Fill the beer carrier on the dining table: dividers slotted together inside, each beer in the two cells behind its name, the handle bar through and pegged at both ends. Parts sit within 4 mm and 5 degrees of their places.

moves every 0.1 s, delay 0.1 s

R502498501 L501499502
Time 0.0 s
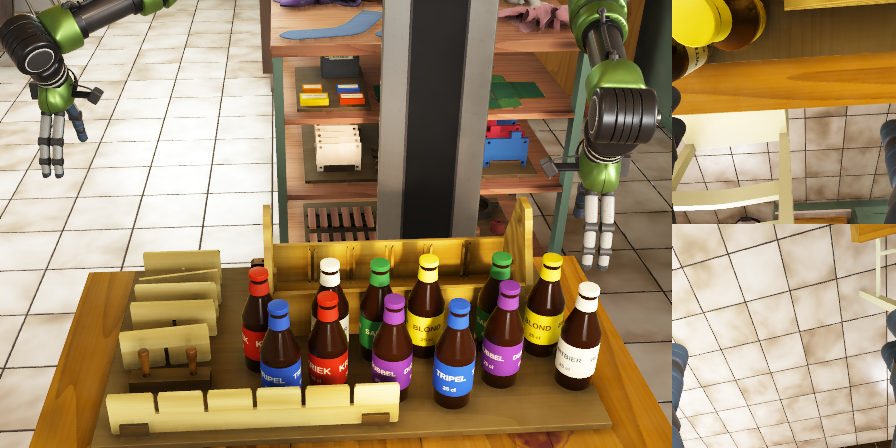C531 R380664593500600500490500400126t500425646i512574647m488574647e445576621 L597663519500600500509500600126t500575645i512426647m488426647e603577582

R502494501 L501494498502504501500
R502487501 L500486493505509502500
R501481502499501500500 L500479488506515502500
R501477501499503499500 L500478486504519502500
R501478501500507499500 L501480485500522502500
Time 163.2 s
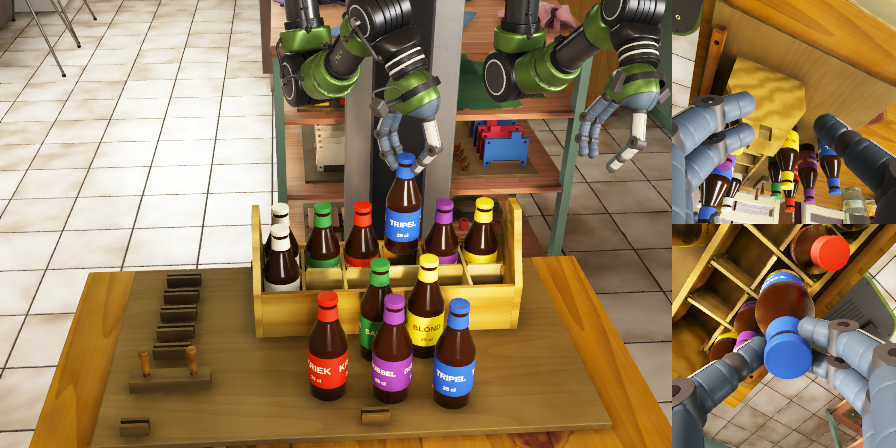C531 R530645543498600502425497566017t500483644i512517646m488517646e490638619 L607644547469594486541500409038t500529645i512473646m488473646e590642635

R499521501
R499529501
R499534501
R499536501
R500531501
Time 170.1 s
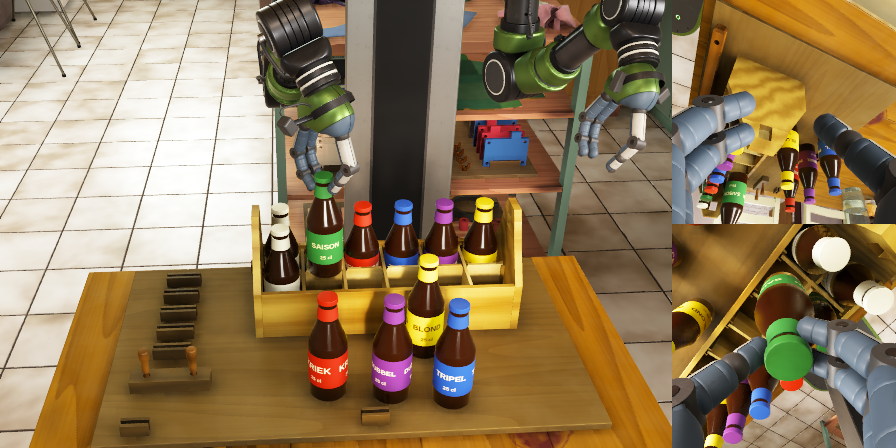C531 R498644524498600502425497566017t500483644i512517646m488517646e482634607 L607644547469594486541500409038t500529645i512473646m488473646e590642635

R500515501
R500522501
R500529501
R500535502
R500536502
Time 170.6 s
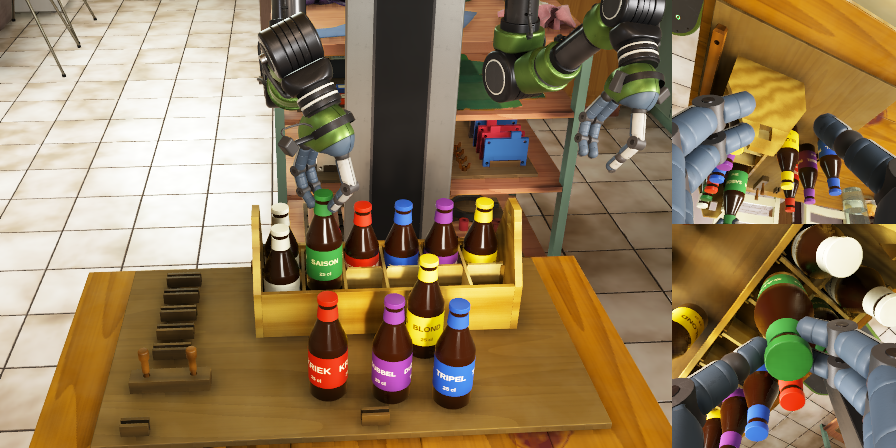C531 R498653524497600502425496566017t500483644i512517646m488517646e481636611 L607644547469594486541500409038t500529645i512473646m488473646e589642635

R500531502
R500524501
R499517501
R499512501
R500506501
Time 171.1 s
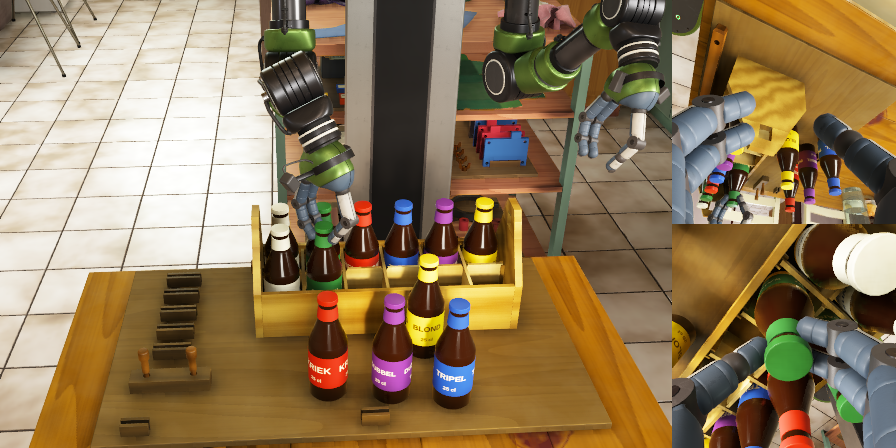C531 R498666524497600502425496566017t500483644i512517646m488517646e481638616 L607644547469594486541500409038t500529645i512473646m488473646e590642635

hold
R499505501
hold
hold
Rt500513495i500486495m500487495
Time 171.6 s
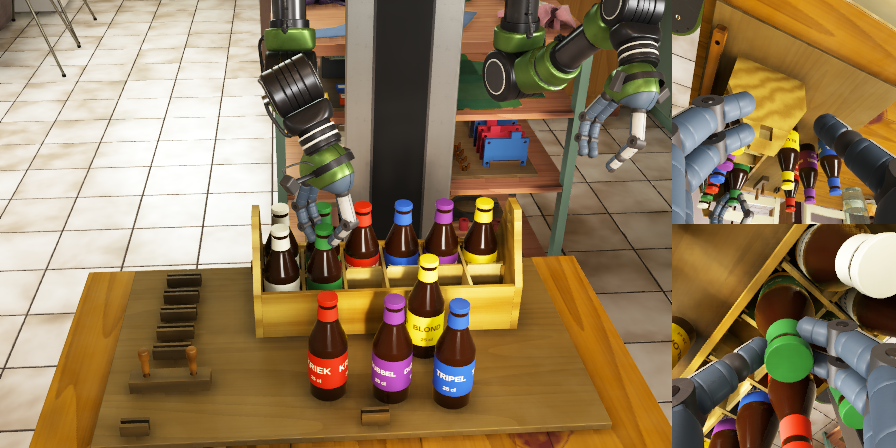C531 R498666524497600501425497566017t500483644i512517646m488517646e481638616 L607644547469594486541500409038t500529645i512473646m488473646e590642635

Rt500505499i500495499m500495499
Rt500499500i500501500m500501500
R499503502t500498500i500502500m500502500
R499496502t500497500i500503500m500503500
R499485501t500496500i500504500m500504500
R500469499t500491501i500509500m500508501
R500457496i500507500
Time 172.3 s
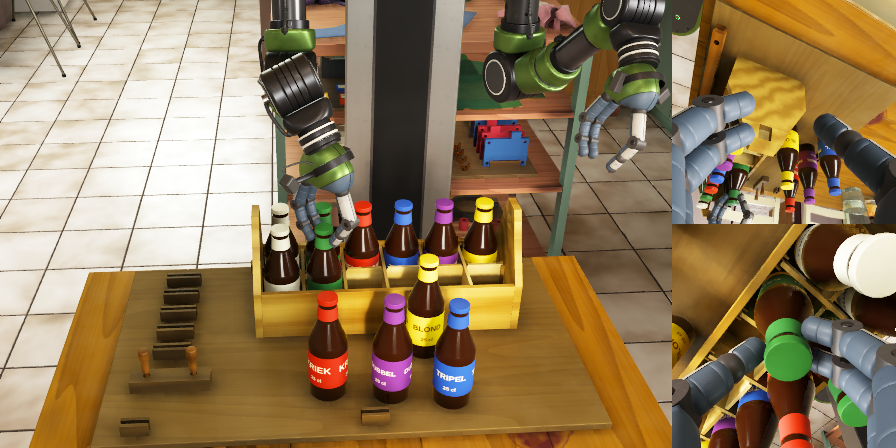C531 R498665524497600502425497566024t500479644i512521646m488521646e481638616 L607644547469594486541500409038t500529645i512473646m488473646e590642635

R500459487499500499500
R501469476m500502500
R501487461
R502502449500500499500
R502512442499500499500
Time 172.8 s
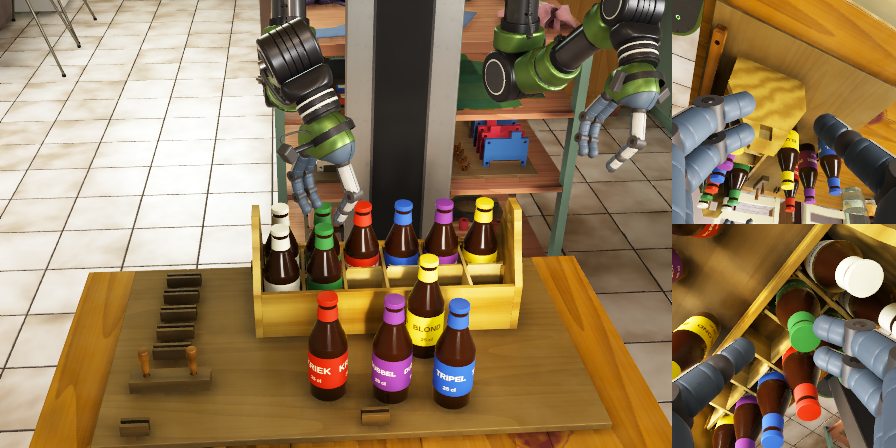C531 R498651516498600501425498566039t500472645i512527646m488527647e482633604 L607643547469594486541500409038t500529645i512473646m488473646e590642635

R502516440
R502517442498500499500
R502516446
R501513457
R500509469
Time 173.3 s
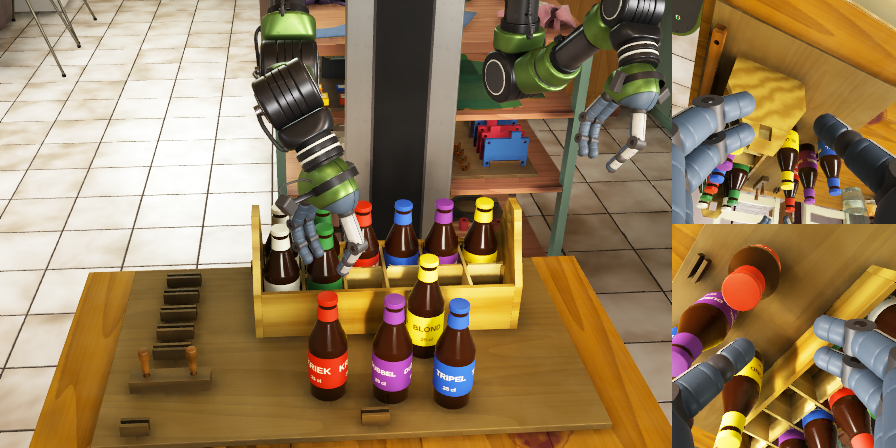C531 R499658490499600501425499566039t500472645i512527646m488527647e482621586 L607644547469594486541500409038t500529645i512473646m488473646e589642635

R500505483499501499500
R500502493
hold
R500500501499500500500
hold
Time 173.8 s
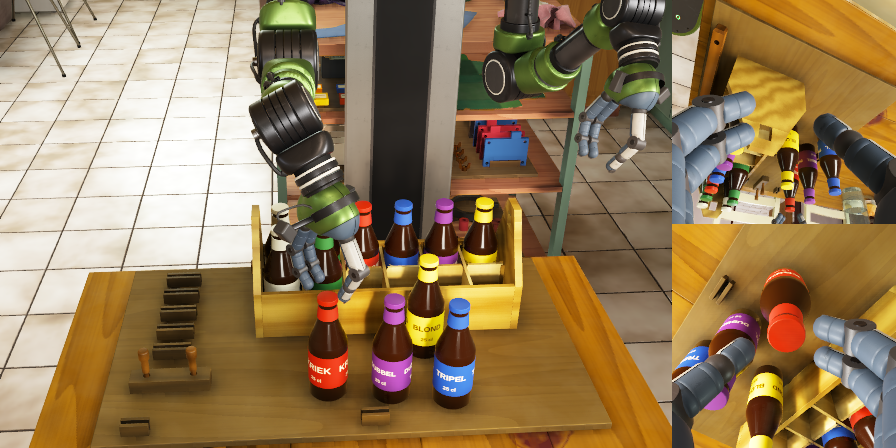C531 R499660482500600501426500567039t500472645i512527646m488527647e482616579 L607644547469594486541500409038t500529645i512473646m488473646e589642635

R500502501t500503500i500496500m500496500
R500513501t500504500i500495500m500495500
R500525501m500495500
R500524502t500504500i500495500m500495500
R500515501t500504500i500495500m500495500
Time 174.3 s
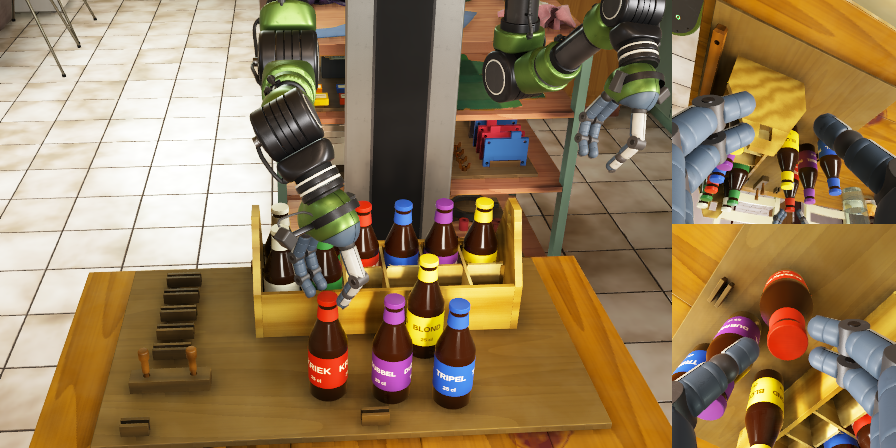C531 R499664482500600500425500567031t500475645i512523646m488523647e482616580 L607644547469594486541500409038t500529645i512473646m488473646e589642635

Rt500504500i500495500m500495500
Rt500504500i500495500m500495500
Rt500504500i500501500m500501500
Rt500499500i500499500m500499500
Rt500507498i500493498m500493498
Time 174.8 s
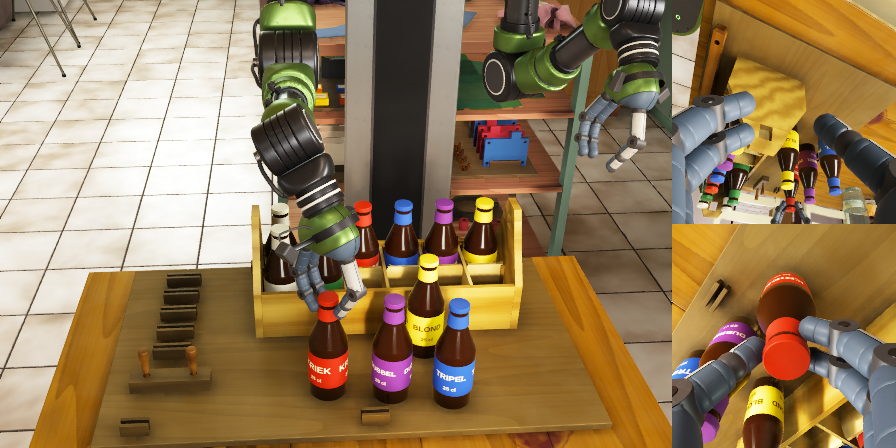C531 R499668482500600500425500567022t500481645i512519647m488519647e482616580 L607644547469594486541500409038t500529645i512473646m488473646e589642635

Rt500515494i500486495m500486495
Rt500521490i500483493m500482493
R500498501t500520491i500484494
R500491501i500484494
R500481502
R501469506
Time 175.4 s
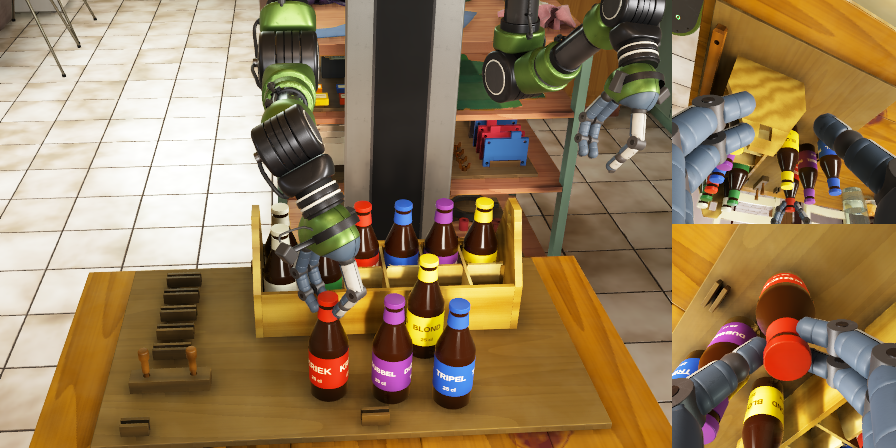C531 R499668482500600500425500567017t500483644i512517646m488517646e482616580 L607644547469594486541500409038t500529645i512473646m488473646e589642635

R503460512
R508458525
R512461537501500501500
R515465547
R517467551
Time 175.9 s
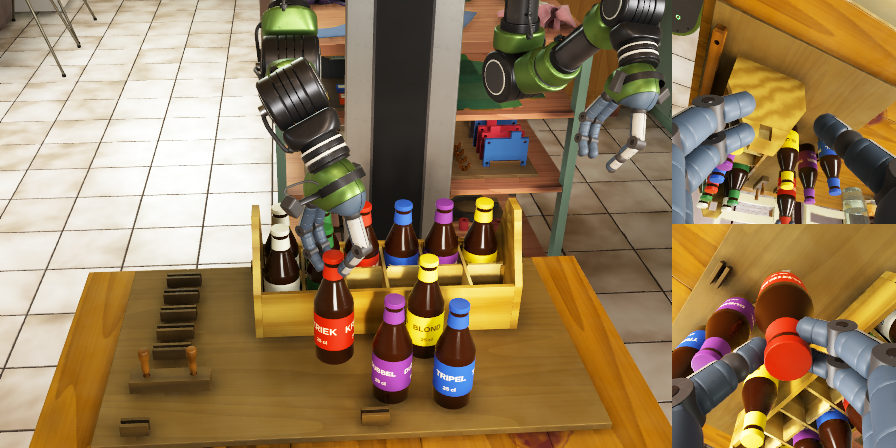C531 R502653489500600500425500567017t500483644i512517646m488517646e483620584 L607644547469594486541500409038t500529645i512473646m488473646e589642635

R518468552
R518468552501500501500
R518468551
R516470549502500501500
R514478543
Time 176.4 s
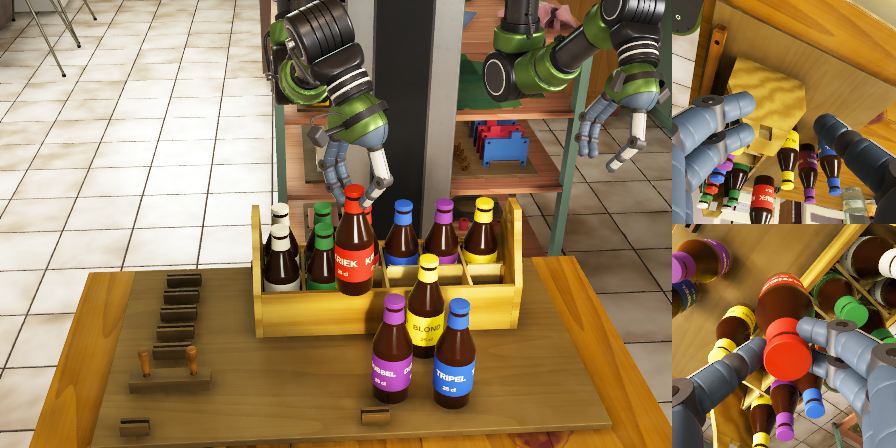C531 R509639511498600500425499567017t500483644i512517646m488517646e487628596 L607644547469594486541500409038t500529645i512473646m488473646e589642635

R512488536
R508504524
R504519514
R501525507
R500523503501500501500
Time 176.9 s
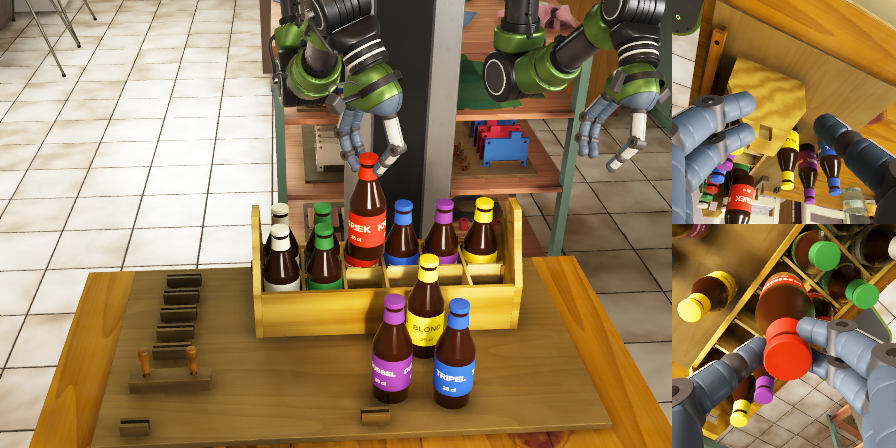C531 R514637524498600501425497567017t500483644i512517646m488517646e488632603 L607644547469594486541500409038t500529645i512473646m488473646e590642635

R500514502
hold
hold
hold
R498502501499500499500
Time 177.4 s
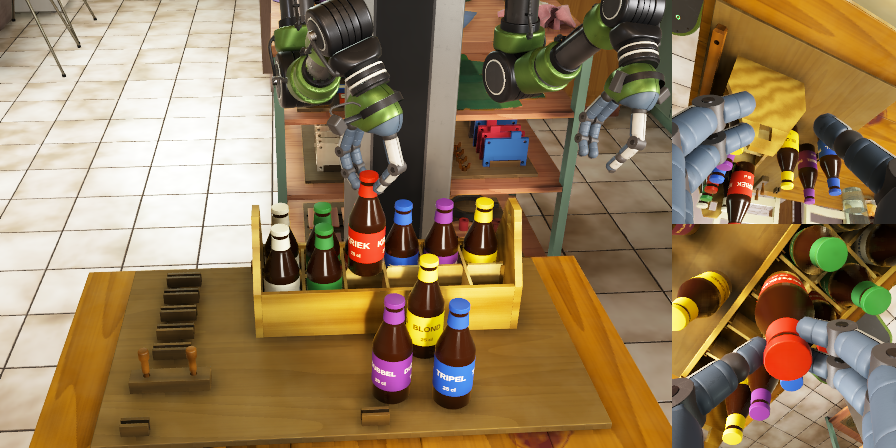C531 R514644525497600502425496567017t500483644i512517646m488517646e488634607 L607644547469594486541500409038t500529645i512473646m488473646e590642635

R498506502
R498511502
R499514502
R499521501
R499528501
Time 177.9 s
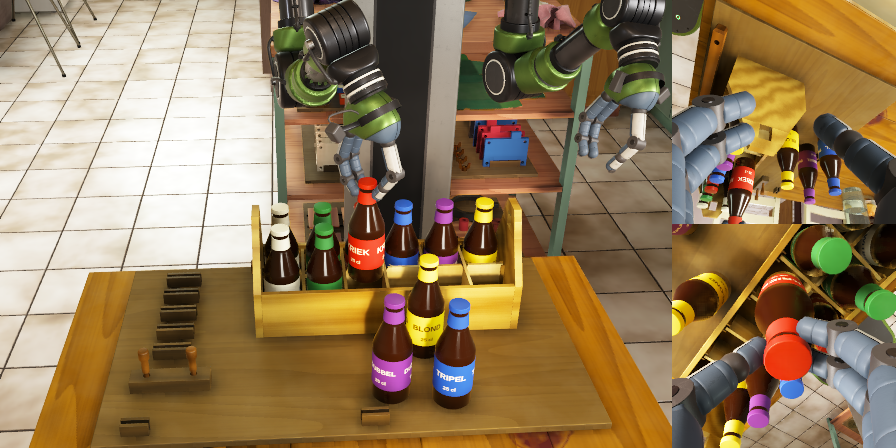C531 R514648525498600502425497567017t500483644i512517646m488517646e487635609 L607644547469594486541500409038t500529645i512473646m488473646e589642635

R499535501
R500537501
R500531501
R500524501
R500516501
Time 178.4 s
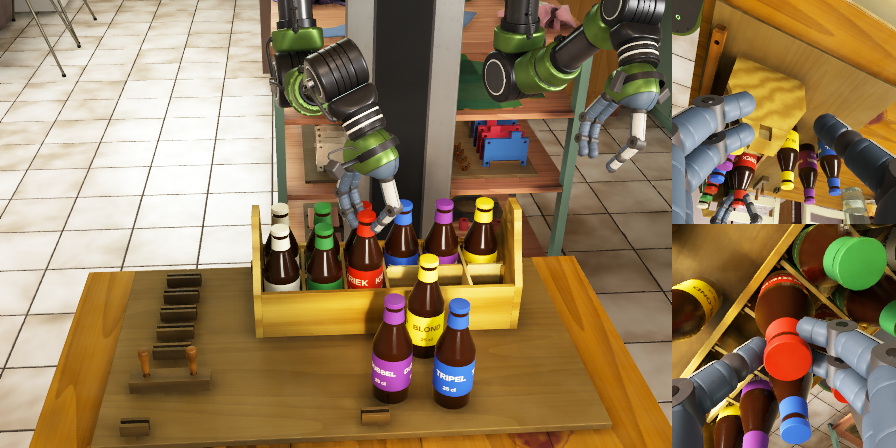C531 R514662525498600502425497567017t500483644i512517646m488517646e486637615 L607644547469594486541500409038t500529645i512473646m488473646e590642635

R500512501
hold
R499505502
hold
hold
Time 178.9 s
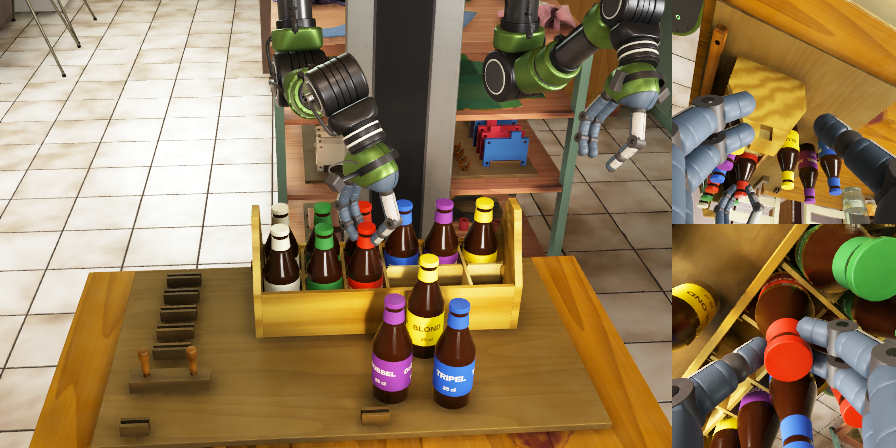C531 R514666525498600501425498567017t500483644i512517646m488517646e485637616 L607643547469594486541500409038t500529645i512473646m488473646e589642635

Rt500513495i500487495m500486495
R500504502t500505499i500495499m500495499
Rt500499500i500501500m500501500
R500503502t500498500i500502500m500502500
R500495502t500497500i500503500m500503500
R500485502t500496500i500504500m500504500
R501472501t500491501i500509500m500509500
R503465498t500493501i500509500m500507500
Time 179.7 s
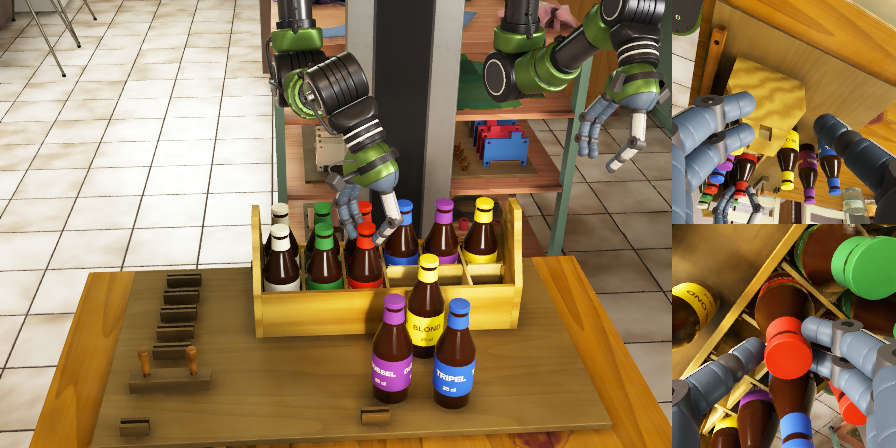C531 R514665525498600502425497567024t500479644i512521646m488521646e486637616 L607644547469594486541500409038t500529645i512473646m488473646e590642635

R511470491499500499500t500495501i500506500
R520480483i500501500
R531493474
R539501467500500499500
R542507464499500499500
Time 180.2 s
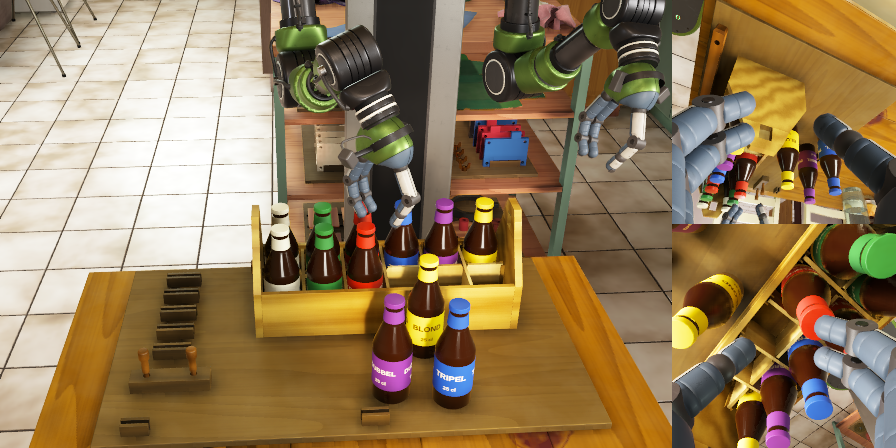C531 R520655519499600501425498567038t500472645i512528646m488527646e489634607 L607644547469594486541500409038t500529645i512473646m488473646e590642635

R540509466t500499500
R530511475
R518512484499500499500
R508510493
R502505498499500499500
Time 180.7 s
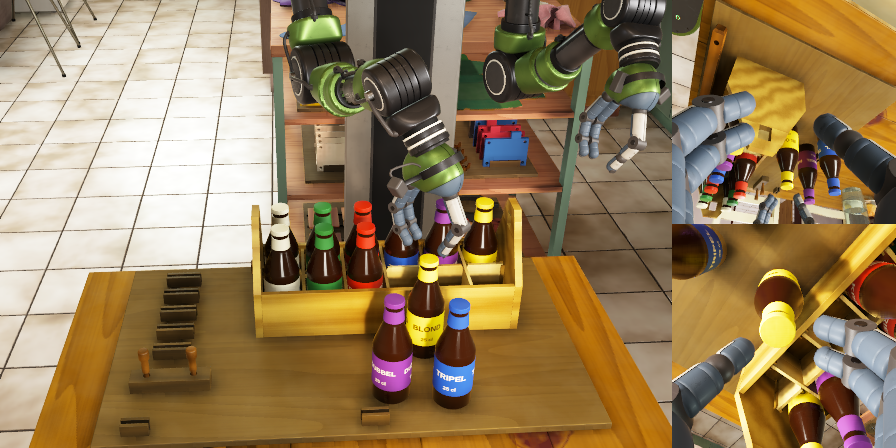C531 R536659506499600501425499566039t500471645i512528646m488527646e496627596 L607644547469594486541500409038t500529645i512473646m488473646e589642635

R500501501
hold
hold
R499513501t500503500i500497500m500496500
R499525501t500504500i500496500
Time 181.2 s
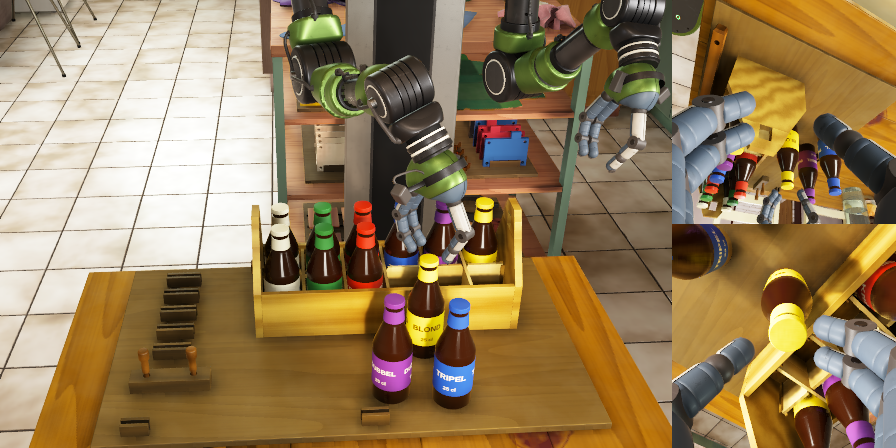C531 R537660505500600500425500566039t500471645i512528646m488528646e496627596 L607644547469594486541500409038t500529645i512473646m488473646e589642635

R499526502t500504500i500496500m500496500
R499515501t500504500i500496500m500496500
R499505501t500504500i500496500m500496500
R499501501t500504500i500496500m500496500
Rt500504500i500496500m500496500
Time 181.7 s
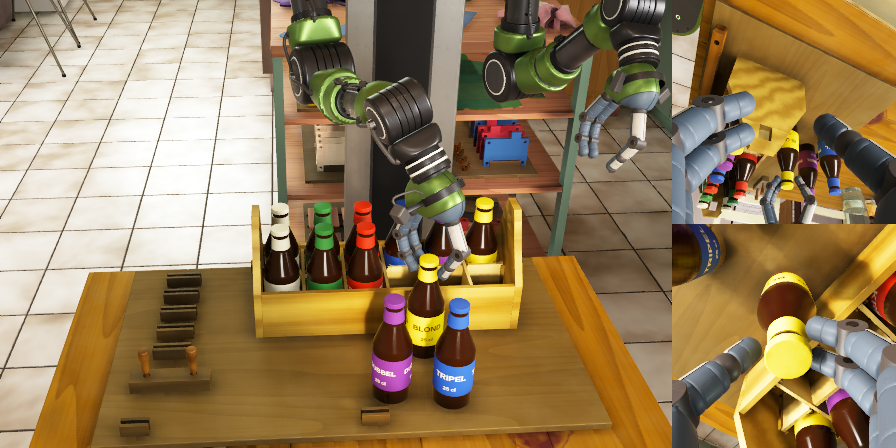C531 R536668505500600500425500566028t500477645i512522646m488522646e496628598 L607644547469594486541500409038t500529645i512473646m488473646e589642635

Rt500504500i500496500m500496500
Rt500504500i500496500m500496500
Rt500500501i500500501m500499500
Rt500508497i500494498m500494498
R500497501t500516493i500488495m500488495
R500489501t500521490i500483493m500483493
R500478501t500519491
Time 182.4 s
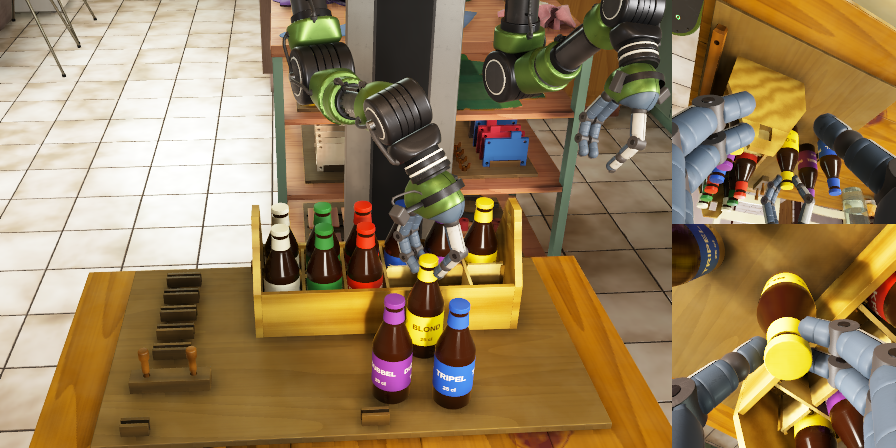C531 R536668506500600500425500566018t500483645i512518646m488518646e496628598 L607644547469594486541500409038t500529645i512473646m488473646e589642635

R499461501499499500500t500519491i500483493m500483493
R499448501500498500500
R501438502500497500500
R504438505501497501500
R513449513501497501500
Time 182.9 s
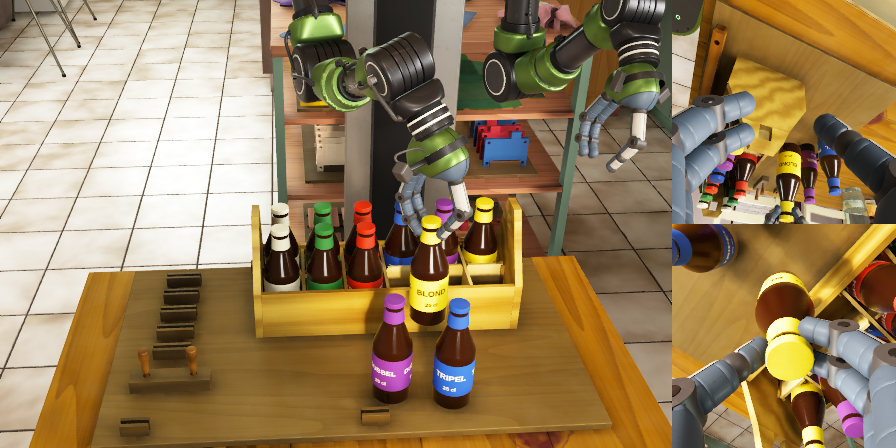C531 R537649506500600500424500565017t500484644i512518646m488518646e497626594 L607644547469594486541500409038t500529645i512473646m488473646e589642635

R523464521501497501500
R535484531
R544499538501498501500
R548509541501497501500
R546512539
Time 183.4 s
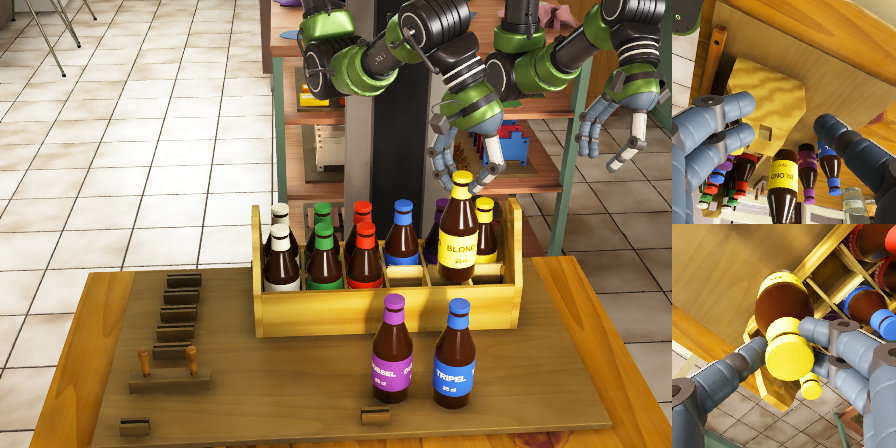C531 R550639517498600501421498562017t500484644i512518646m488518646e503624594 L607644547469594486541500409038t500529645i512473646m488473646e589642635

R536510532500498500500
R526507523
R514503514
hold
hold
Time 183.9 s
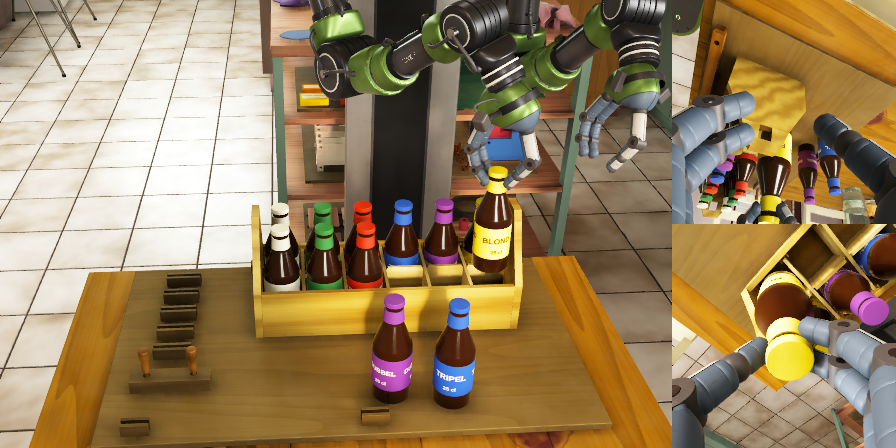C531 R564643528498600501420498560017t500484644i512518646m488518646e508627601 L607644547469594486541500409038t500529645i512473646m488473646e590642635

hold
hold
hold
hold
R498498501
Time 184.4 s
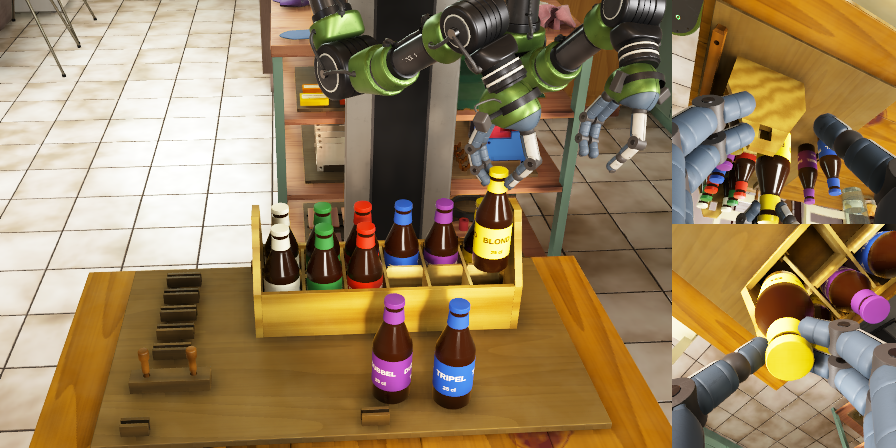C531 R564643528498600501420498560017t500484644i512518646m488518646e508627602 L607644547469594486541500409038t500529645i512473646m488473646e589642635

hold
hold
hold
R500503502501500500500
R502507502501499501500
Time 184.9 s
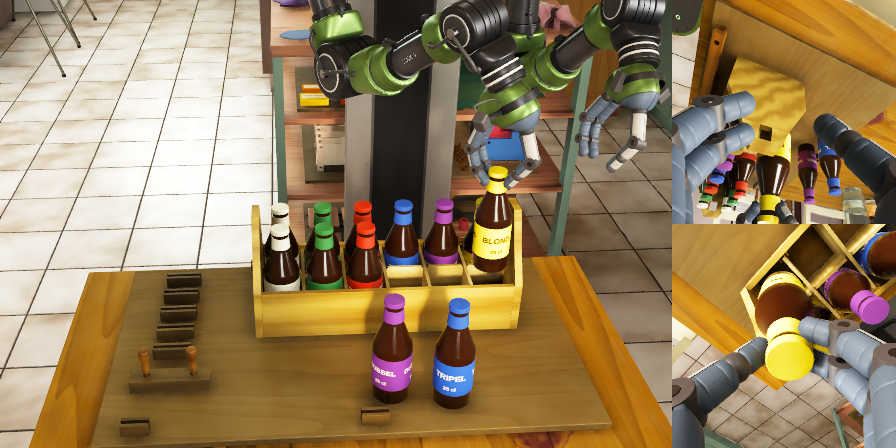C531 R563644528498600501420498560017t500484644i512518646m488518646e508627602 L607644547469594486541500409038t500529645i512473646m488473646e589642635

R502511502
R501514501
R499521501
R499529501t500518492i500482493m500482493
R499535501
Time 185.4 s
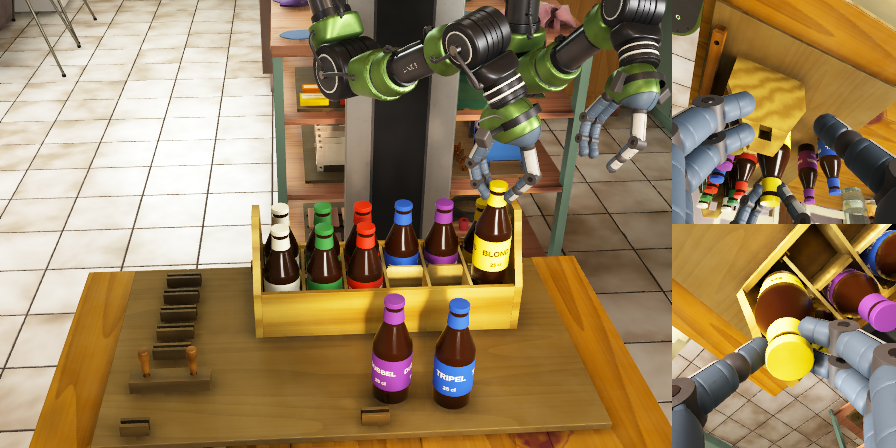C531 R564651528497600502419496559017t500484644i512518646m488518646e508628603 L607644547469594486541500409038t500529645i512473646m488473646e589642635

R499536501
R499531502
R499524502
R499517501
R499512501
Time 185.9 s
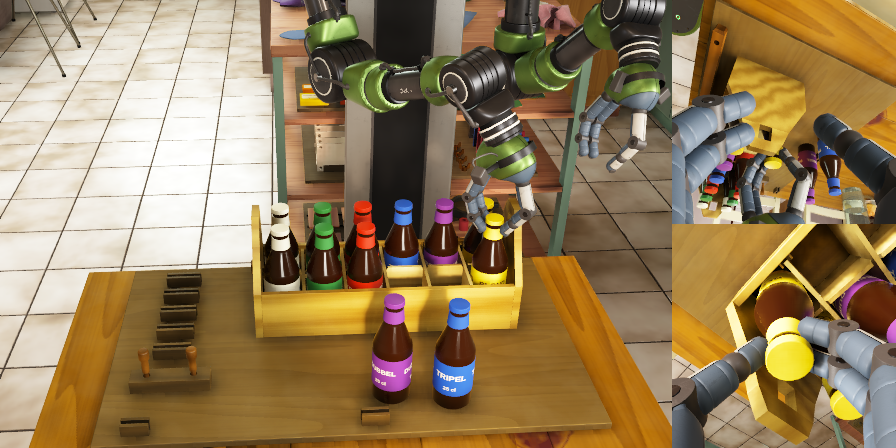C531 R564665528497600502419496559017t500484644i512517646m488517646e505630606 L607644547469594486541500409038t500529645i512473646m488473646e589642635

R499506501
hold
hold
hold
R499505501t500513495i500486495m500487495
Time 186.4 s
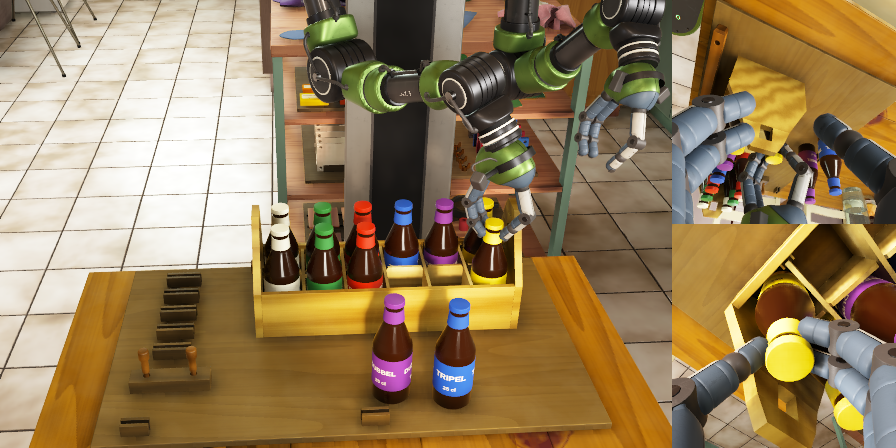C531 R564666528497600502419497559017t500484644i512518646m488517646e505630607 L607644547469594486541500409038t500529645i512473646m488473646e590642635

R499504501t500505499i500495499m500495499
Rt500499500i500501500m500501500
R499503502t500498500i500502500m500502500
R498496502t500497500i500503500m500503500
R498486501t500496500i500504500m500504500
R496472499t500491501i500508501m500508501
R494462495i500506500
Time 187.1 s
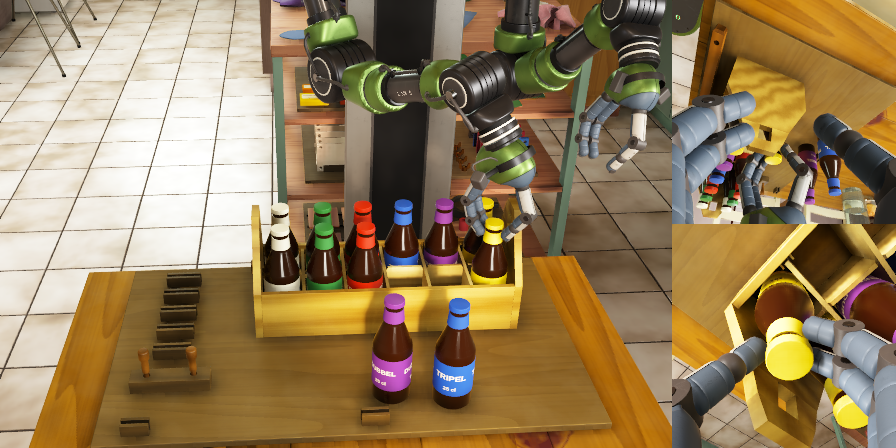C531 R564665528497600502419496559024t500480644i512521646m488521646e505630607 L607644547469594486541500409038t500529645i512473646m488473646e590642635

R486463487499500499500t500494501i500504500m500504500
R478470478
R469484468
R463495460
R460503456500500499500
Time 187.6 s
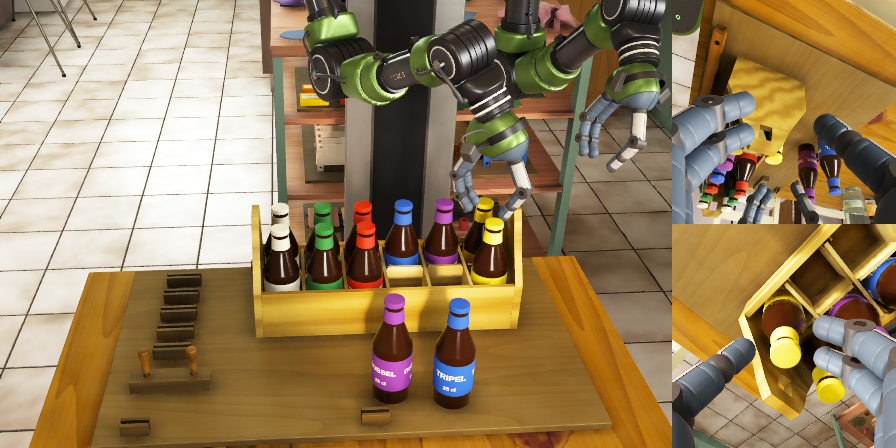C531 R558652520498600501419498559038t500472645i512527646m488527646e505627600 L607644547469594486541500409038t500529645i512473646m488473646e590642635

R459505455
R459506456
R459505456
R459506456499500499500
R459506456
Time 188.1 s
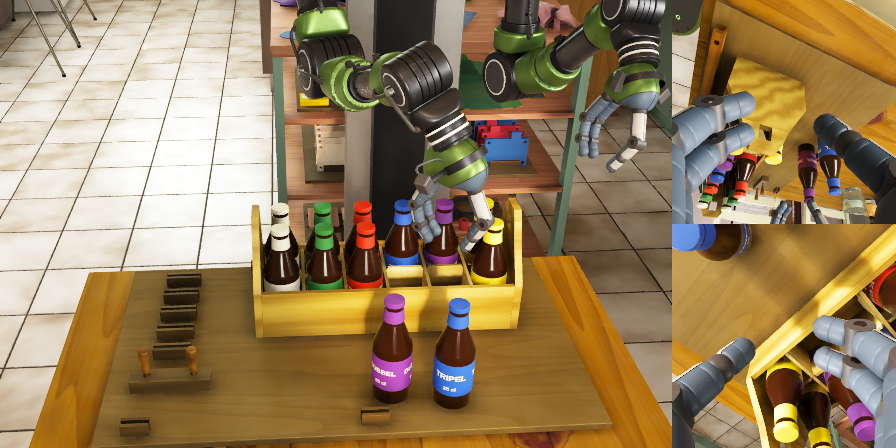C531 R540654500499600502419498559038t500472645i512527646m488527646e499621589 L607644547469594486541500409038t500529645i512473646m488473646e589642635

R461507458
R465508462498501499500
R473510472
R482511483
R491508492
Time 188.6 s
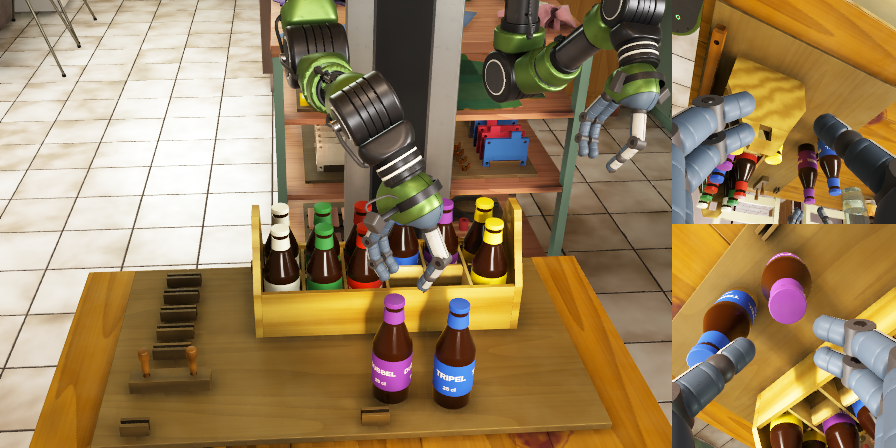C531 R524658482500600501420500560038t500472645i512527646m488527646e493612577 L607644547469594486541500409038t500529645i512473646m488473646e589642635

hold
hold
hold
R499513501t500504500i500496500m500496500
R499525501t500505500
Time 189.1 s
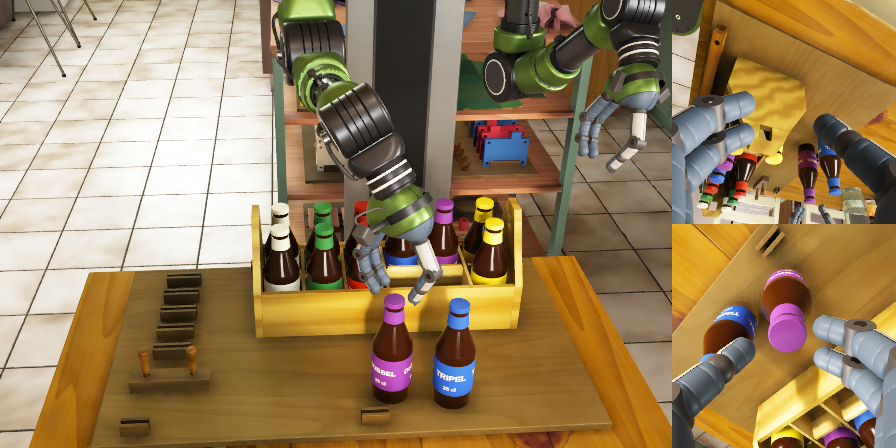C531 R522660480500600500420500560038t500472645i512527646m488527646e492611576 L607644547469594486541500409038t500529645i512473646m488473646e589642635

R499525502i500496500m500496500
R499515501t500505500i500496500m500496500
Rt500505500i500496500m500496500
Rt500505500i500496500m500496500
Rt500505500i500496500m500496500
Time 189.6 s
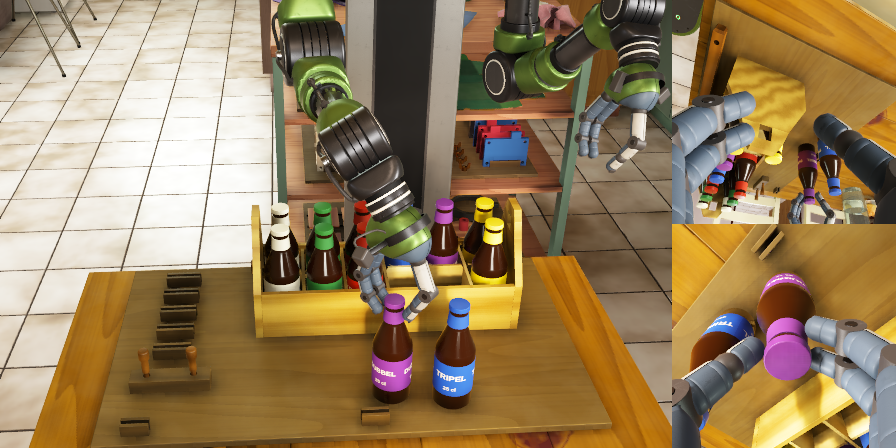C531 R522668480500600500420500560025t500479645i512522646m488522646e492611576 L607644547469594486541500409038t500529645i512473646m488473646e589642635

R500499502t500499500i500496500m500496500
Rt500499500i500496500m500501500
Rt500502499i500500499m500499500
Rt500511496i500495498m500494498
R500498501t500518493i500490496m500488496
R500491501t500514495i500490497m500490496
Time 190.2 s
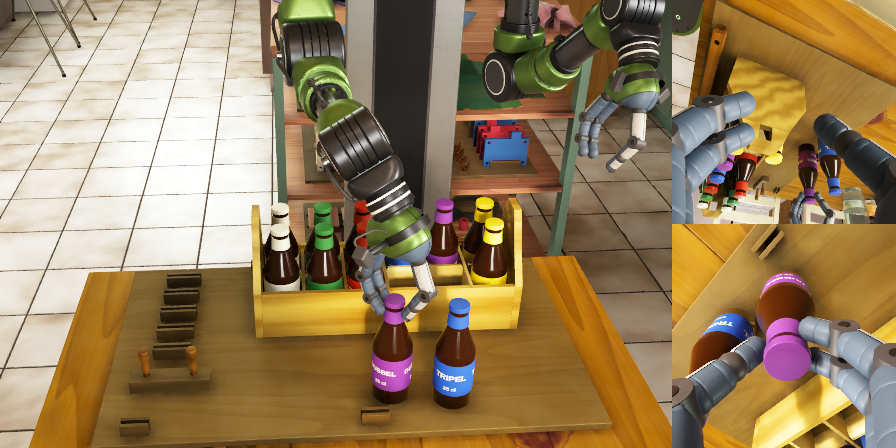C531 R522668480500600500420500560020t500482645i512518646m488519646e492612576 L607644547469594486541500409038t500529645i512473646m488473646e589642635

R500481501t500514495i500488496m500488496
R501467504t500515494i500487495m500486495
R503457509500499501500t500517493i500485495m500485495
R509455519t500519492i500484494m500483494
R515459530501500501500t500520491i500483494m500483493
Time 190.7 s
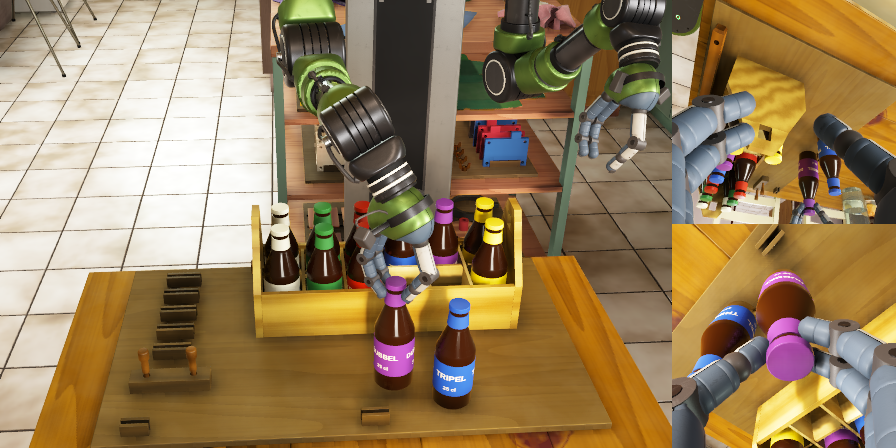C531 R523660481500600500420500560017t500484644i512518646m488519646e492612577 L607644547469594486541500409038t500529645i512473646m488473646e589642635

R521469542
R525477549501500501500t500519491
R527483553
R528486554501500501500
R528487554
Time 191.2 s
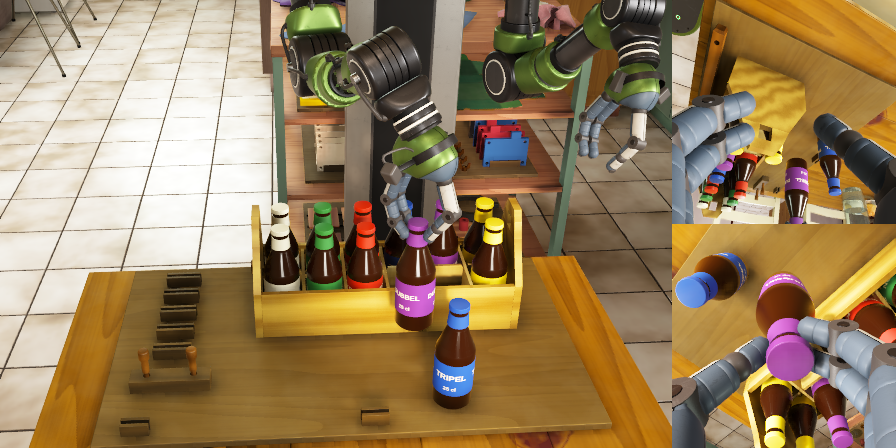C531 R532647498499600500419499559017t500484644i512517646m488518646e496620587 L607644547469594486541500409038t500529645i512473646m488473646e589642635

R528488554502500501500
R526489551
R524492547
R518498536
R512503525
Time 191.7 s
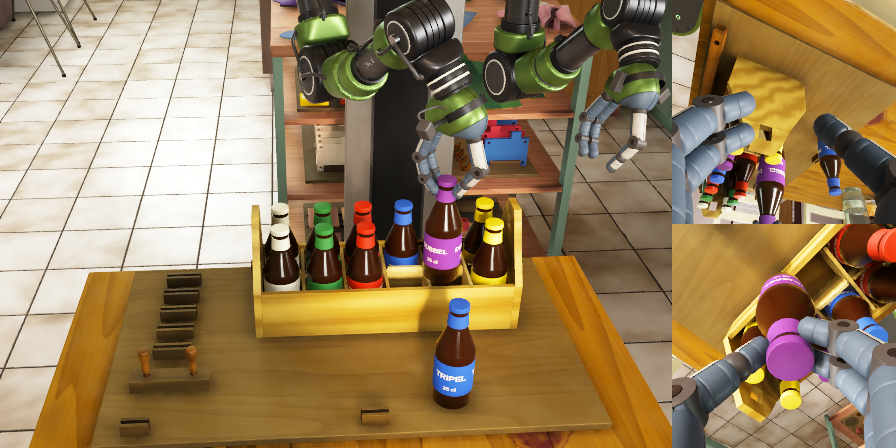C531 R544642520497600501420497559017t500484644i512517646m488518646e500628599 L607644547469594486541500409038t500529645i512473646m488473646e589642635

R506503513
R502501506
hold
hold
hold
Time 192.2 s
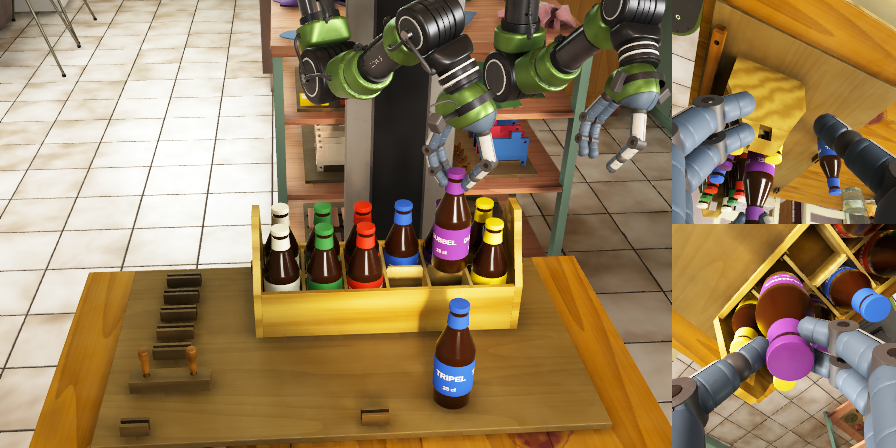C531 R548643527497600502420497559017t500484644i512517646m488518646e501630603 L607644547469594486541500409038t500529645i512473646m488473646e590642635

R499502501
R499507501
R498512501
R499515501
R499521501
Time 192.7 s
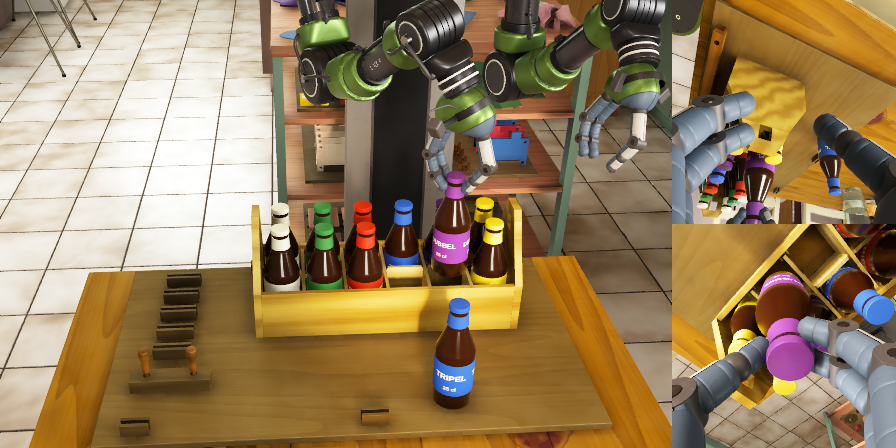C531 R548646527497600502420497559017t500484644i512517646m488518646e500630604 L607644547469594486541500409038t500529645i512473646m488473646e589642635

R499528501
R499535501
R499537501
R499531501
R499524502
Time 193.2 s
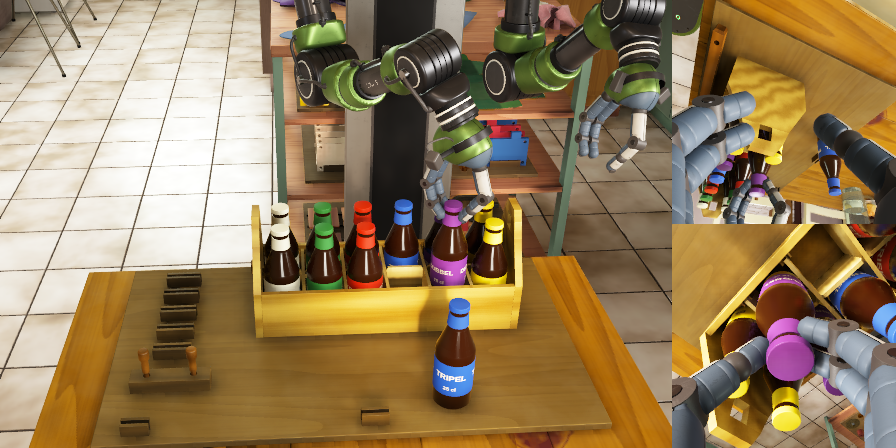C531 R547659527497600502420496559017t500484644i512517646m488518646e498633608 L607644547469594486541500409038t500529645i512473646m488473646e590642635

R499517502
R499511501t500518492i500483493m500482493
R499506501
hold
hold
